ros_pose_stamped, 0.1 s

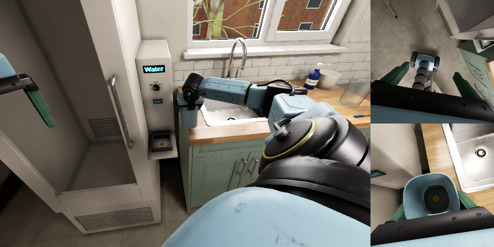R 474 -626 1028, 39 -39 -84, -71 -71 0, 90. L 419 -51 1285, 0 0 -100, 0 -100 0, 110. Camera 74 -70 1463, 48 -63 -61, -80 -60 0
right_pose: {position: {x: 0.4740, y: -0.6259, z: 1.0283}, orientation: {x: 0.886, y: -0.365, z: 0.264, w: 0.110}}
right_gripper: {position: 0.0901}
left_pose: {position: {x: 0.4190, y: -0.0511, z: 1.2846}, orientation: {x: -1.000, y: 0.000, z: 0.000, w: 0.000}}
left_gripper: {position: 0.1100}

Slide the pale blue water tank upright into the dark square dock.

right_pose: {position: {x: 0.5119, y: -0.5898, z: 1.0293}, orientation: {x: 0.885, y: -0.366, z: 0.267, w: 0.110}}
right_gripper: {position: 0.0804}
left_pose: {position: {x: 0.4188, y: -0.0502, z: 1.2847}, orientation: {x: -1.000, y: 0.000, z: 0.000, w: 0.000}}
